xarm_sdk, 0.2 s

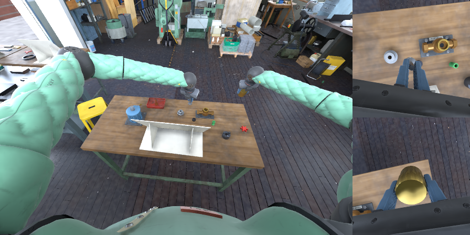R 901 -550 1026, 35 -13 -93, -16 -98 8, 53. L 824 -140 1034, 29 -16 -94, -49 -87 0, 11. Head -3 49. Camera 147 -10 1635, 65 -3 -76, -5 -100 0
right.set_servo_cartesian([901.5, -550.4, 1026.1, 174.9, -21.3, -7.3])
right.set_gripper_position(407)
left.set_servo_cartesian([823.5, -140.3, 1033.7, -179.9, -19.4, -29.6])
left.set_gripper_position(84)
head.move(-2.6, 48.7)

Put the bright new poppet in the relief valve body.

right.set_servo_cartesian([901.2, -550.3, 1027.1, 174.9, -21.3, -7.3])
right.set_gripper_position(323)
left.set_servo_cartesian([829.6, -192.9, 1029.7, -180.1, -20.0, -31.1])
left.set_gripper_position(0)
